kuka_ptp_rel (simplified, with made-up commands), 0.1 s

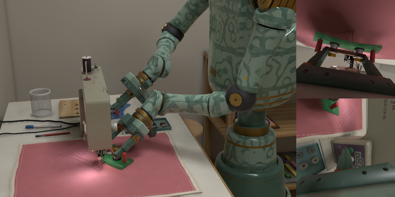R joints 32 40 -75 110 7 -73 9, 457 -150 98, 78 9 -62, 62 8 78, 0. L joints 16 -3 -43 72 -28 -70 -85, 505 61 36, 78 22 -58, -26 97 1, 94. Torso joints 400. Base. Camera 681 1482 696, -19 -92 -33, -98 21 -2

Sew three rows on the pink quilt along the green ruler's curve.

R: PTP_REL {A1 -0.03, A2 0.01, A3 0.00, A4 0.06, A5 -0.02, A6 -0.06, A7 0.02}
L: PTP_REL {A1 -0.36, A2 0.40, A3 0.09, A4 0.79, A5 0.19, A6 -0.10, A7 -0.26}
L: GRIP(86.0)
